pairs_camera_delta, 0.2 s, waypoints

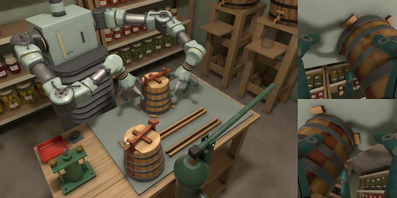R -67 -25 1186, 40 59 70, -61 -39 68, 107, tips 0 -59 147, 55 31 147, -57 25 147. L 139 -52 1215, -37 71 60, -30 53 -80, 108, tips 0 61 147, 55 -31 146, -57 -26 147. Base. Camera 856, -4 -76 -65

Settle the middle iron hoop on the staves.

R: position x=-8 y=+1 z=-1 rotation rx=+0.1 ry=+0.6 rz=+0.3 grip=-2 thumb thumb_x=+0 thumb_y=-1 thumb_z=+1 index index_x=+0 index_y=+0 index_z=+0 middle middle_x=+2 middle_y=-2 middle_z=-1 | L: position x=+7 y=-2 z=+1 rotation rx=-0.2 ry=+0.3 rz=-0.4 grip=-1 thumb thumb_x=+0 thumb_y=+0 thumb_z=+0 index index_x=+0 index_y=+0 index_z=+0 middle middle_x=+1 middle_y=-1 middle_z=+0 | base forward=+0 left=+0 turn_left=+0.0
